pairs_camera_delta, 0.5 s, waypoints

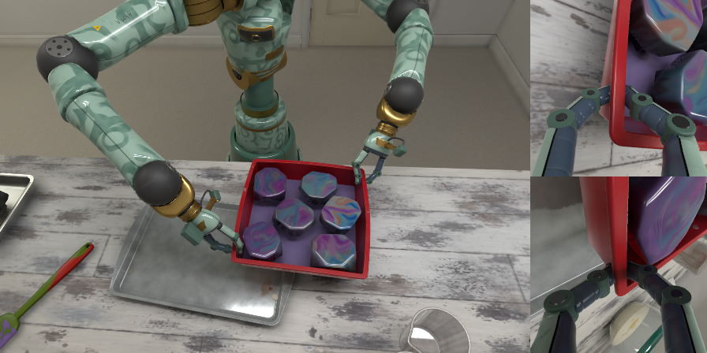R -51 126 554, 64 67 37, 73 -38 -56, 0, tips 0 -3 95, 0 5 97. L 186 9 630, -38 90 23, -90 -30 -32, 0, tips 0 5 96, 0 -5 97. Camera 1463, -5 -59 -80

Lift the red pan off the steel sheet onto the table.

R: position x=+101 y=-15 z=+5 rotation rx=+0.0 ry=-0.1 rz=-1.0 thumb thumb_x=+0 thumb_y=+25 thumb_z=-22 index index_x=+0 index_y=-35 index_z=-41 | L: position x=+98 y=-18 z=+9 rotation rx=-0.2 ry=-1.1 rz=-0.9 thumb thumb_x=+0 thumb_y=-27 thumb_z=-22 index index_x=+0 index_y=+35 index_z=-41
